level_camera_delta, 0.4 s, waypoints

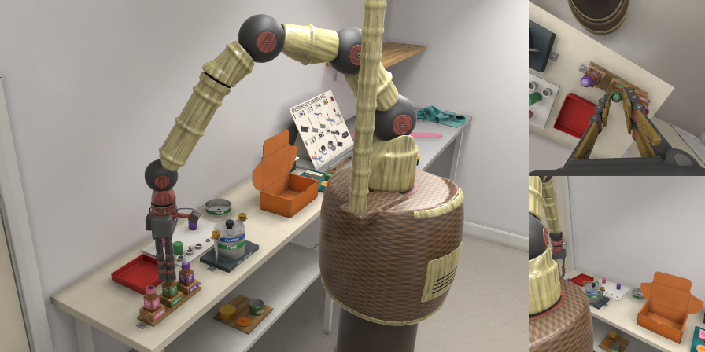R -250 799 1188, 0 100 0, -2 0 -100, 25. Base. Camera 913, 1 40 92, 100 -1 0

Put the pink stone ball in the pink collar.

R500476505496505504507 B500500500
